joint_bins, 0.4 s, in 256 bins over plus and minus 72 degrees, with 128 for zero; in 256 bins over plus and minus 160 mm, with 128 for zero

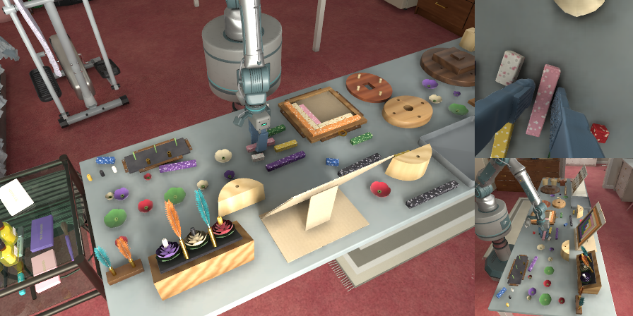R joints 12 44 106 -2 29 -107, 555 -134 15, 1 0 -100, -99 -12 -1, 27. Torso joints 161. Base. Camera 1384 -395 860, -67 15 -73, 27 96 -5

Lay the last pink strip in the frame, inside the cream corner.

128 128 128 128 128 128 36 128 128 128 128
